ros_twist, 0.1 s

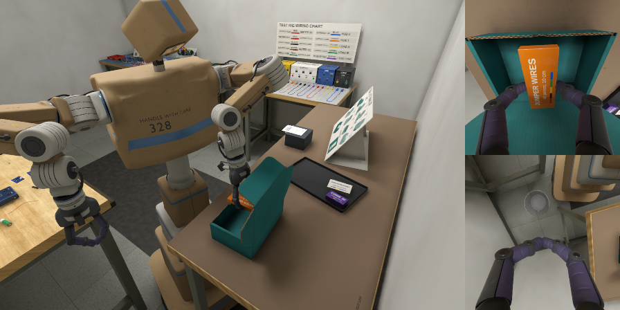R 309 -364 176, 0 0 -100, 0 100 0, 0, tips 0 -6 142, 0 4 143. L 382 91 119, 20 8 -98, -38 93 0, 44, tips 0 28 146, 0 -32 146. Base. Camera 883 -277 719, -70 45 -55, 56 83 -5

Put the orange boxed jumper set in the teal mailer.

right_twist: {linear: {x: 0.000, y: 0.000, z: 0.000}, angular: {x: 0.00, y: 0.00, z: 0.00}}
right_gripper: {position: 0.000}
right_thumb: {thumb_x: 0.000, thumb_y: -0.063, thumb_z: 0.036}
right_index: {index_x: 0.000, index_y: 0.079, index_z: 0.067}
left_twist: {linear: {x: 0.026, y: 0.004, z: -0.224}, angular: {x: 0.00, y: 0.00, z: 0.00}}
left_gripper: {position: 0.030}
left_thumb: {thumb_x: 0.000, thumb_y: 0.000, thumb_z: 0.000}
left_index: {index_x: 0.000, index_y: 0.000, index_z: 0.000}
cmd_vel: {linear: {x: 0.000, y: 0.000}, angular: {z: 0.00}}
